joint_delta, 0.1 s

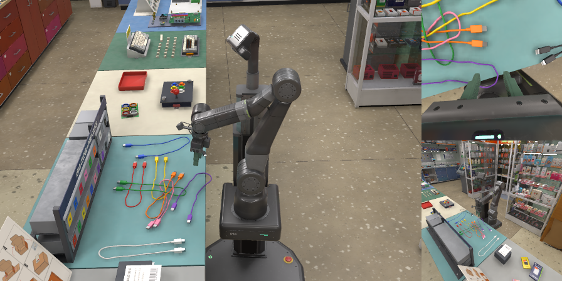R joints 90 -10 119 -1 64 9, -10 -227 84, -2 -11 -99, -99 15 0, 46. Torso joints 315. Base. Camera 1596 -13 1228, -83 -8 -54, -8 100 -3

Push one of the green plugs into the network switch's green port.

R458536453491494535500 B500500500
